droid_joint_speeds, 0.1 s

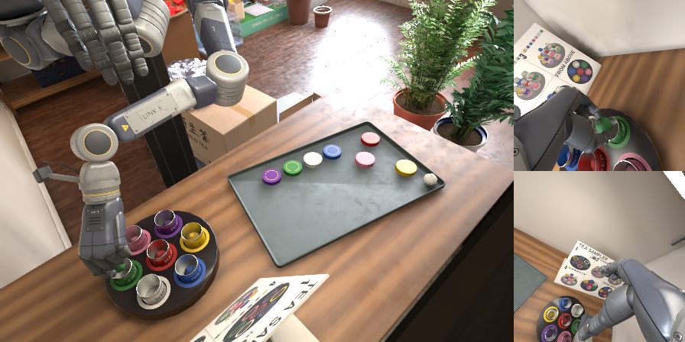R joints -41 102 29 68 -59 -116 -14, 532 -71 469, 0 0 -100, 100 0 0, 96, tips 15 -12 123, 21 106 124, 4 106 125, -13 107 122, -28 104 102. L joints -22 74 -75 52 39 -64 51, 534 -238 90, 3 -2 -100, -89 46 -4, 14, tips 14 -27 124, 15 -67 125, 6 -45 63, -10 -43 56, -22 -42 51. Torso joints 565. Base. Camera 934 -98 624, -62 29 -73, 49 87 -8

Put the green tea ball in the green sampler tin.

[0.00, 0.00, 0.00, 0.00, 0.00, 0.00, 0.00, 0.00, 0.000, 0.000, 0.000, 0.000, 0.000, 0.000, 0.000, 0.000, 0.000, 0.000, 0.000, 0.000, 0.000, 0.000, 0.000, 0.02, -0.06, -0.02, 0.04, -0.05, 0.02, 0.04, 1.00, 0.000, 0.000, 0.000, 0.000, 0.000, 0.000, 0.000, 0.000, 0.000, 0.000, 0.000, 0.000, 0.000, 0.000, 0.000, 0.000, 0.000, 0.000, 0.00]
